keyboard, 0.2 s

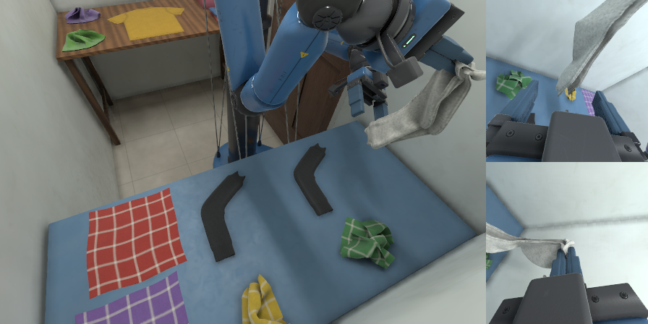R 312 178 329, 94 35 2, 35 -94 1, 5. L 317 386 431, -10 24 -96, -84 -54 -5, 93. Base. Camera 1444, 2 79 61, 100 -2 0

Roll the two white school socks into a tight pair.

R> x5 L> r3 i1
